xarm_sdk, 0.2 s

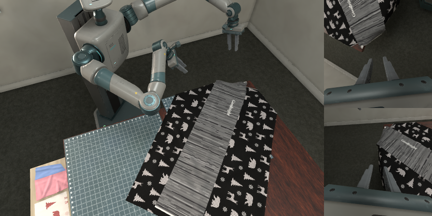R 529 120 196, 48 37 -79, 53 -85 -8, 36. L 765 424 203, 27 -8 -96, -94 21 -28, 36. Camera 822 -802 1177, -25 50 -83, 91 42 -2
right.set_servo_cartesian([529.1, 120.1, 195.5, -174.3, -37.2, 28.4])
right.set_gripper_position(237)
left.set_servo_cartesian([765.0, 423.5, 203.4, -163.6, -1.0, -103.2])
left.set_gripper_position(236)

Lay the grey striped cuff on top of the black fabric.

right.set_servo_cartesian([511.3, 107.6, 203.0, -176.8, -34.9, 28.9])
left.set_servo_cartesian([755.3, 432.4, 212.3, -165.3, -2.9, -100.3])
